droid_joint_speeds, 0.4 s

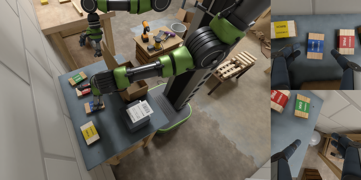R joints 17 -1 96 26 -97 39, 514 -309 132, 46 -15 -88, 41 -84 36, 82, tips 0 -50 145, 12 49 147, -12 49 147. L joints -18 16 63 43 -58 76, 603 -4 79, 37 -4 -93, -12 -99 0, 83, tips 0 50 146, 12 -50 147, -12 -50 147. Torso joints 816. Base. Camera 571 356 662, -26 -46 -85, -88 48 2

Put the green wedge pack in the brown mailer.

[-0.08, 0.34, -0.75, 0.68, 0.49, 0.01, 0.34, 0.000, 0.000, 0.000, 0.000, 0.000, 0.000, 0.000, 0.000, 0.000, 0.00, 0.00, 0.01, -0.01, 0.00, 0.01, 0.34, 0.000, 0.000, 0.000, 0.000, 0.000, 0.000, 0.000, 0.000, 0.000, 0.000, 0.000, 0.000, 0.000]
